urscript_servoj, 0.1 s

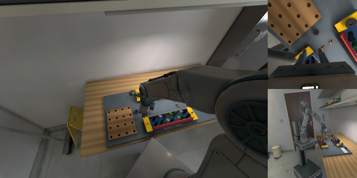R joints -59 13 3 127 -1 40 -46, 241 330 107, 0 -1 -100, 95 32 0, 40. Torso joints 483. Base. Head 40 50. Camera -18 200 670, 49 41 -77, 64 -77 0
servoj([-1.0212, 0.2309, 0.0535, 2.2147, -0.0252, 0.6998, -0.8045])
rq_move(161)
set_torso([0.483])
set_base([0.000, 0.000, 0.0000])
set_head([0.6989, 0.8767])

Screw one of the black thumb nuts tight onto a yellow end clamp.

servoj([-0.9905, 0.3182, 0.1309, 2.1362, -0.0723, 0.6931, -1.0746])
set_base([0.000, 0.000, 0.0002])
